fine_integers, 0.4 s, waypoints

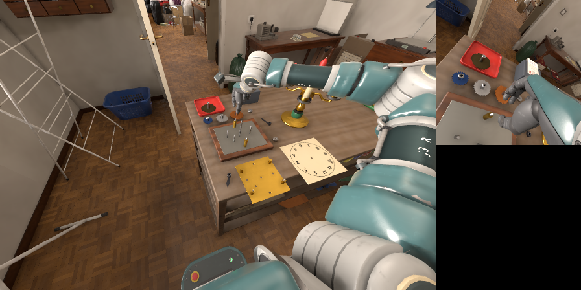R 586 -284 981, 1 0 -100, 96 -26 1, 29, tips 15 24 124, 24 68 125, 6 69 125, -10 40 66, -21 39 60. Base. Head -20 50. Camera 126 -31 1353, 60 -22 -77, -34 -94 0
58557,-28379,98133,24953,19050,171,2921,1500,2441,12450,2359,6833,12500,621,6891,12486,-987,4043,6600,-2091,3904,5965,0,0,0,-3479,8737

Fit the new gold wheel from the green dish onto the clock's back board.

44445,-33543,98471,25613,18203,108,2901,1527,2432,12380,2360,6880,12495,618,6898,12484,-1032,4064,6572,-2100,3867,5913,-5,0,0,-3475,8731
